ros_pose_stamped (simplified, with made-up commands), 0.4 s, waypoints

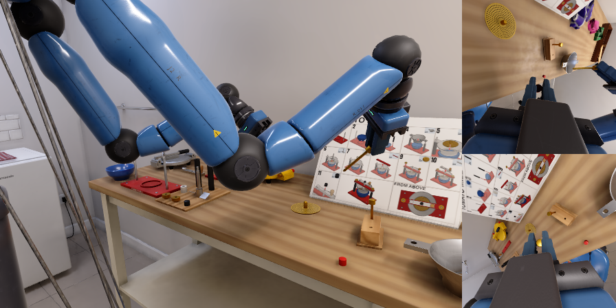R 610 -357 245, 46 38 -81, -36 -75 -55, 15. L 548 -110 198, 22 -66 -72, 2 -74 68, 15. Base. Camera -70 -722 403, 59 78 -22, 79 -61 -5
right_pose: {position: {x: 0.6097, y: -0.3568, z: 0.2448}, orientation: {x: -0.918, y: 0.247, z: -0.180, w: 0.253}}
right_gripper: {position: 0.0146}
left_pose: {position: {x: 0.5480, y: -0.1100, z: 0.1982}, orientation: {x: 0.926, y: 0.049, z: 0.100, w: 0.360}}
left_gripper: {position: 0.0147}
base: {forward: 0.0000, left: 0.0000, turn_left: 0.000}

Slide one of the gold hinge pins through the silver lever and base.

right_pose: {position: {x: 0.6101, y: -0.3557, z: 0.2448}, orientation: {x: -0.918, y: 0.247, z: -0.180, w: 0.253}}
right_gripper: {position: 0.0003}
left_pose: {position: {x: 0.5483, y: -0.1089, z: 0.1980}, orientation: {x: 0.926, y: 0.049, z: 0.099, w: 0.361}}
left_gripper: {position: 0.0000}
base: {forward: -0.0004, left: 0.0879, turn_left: 0.017}
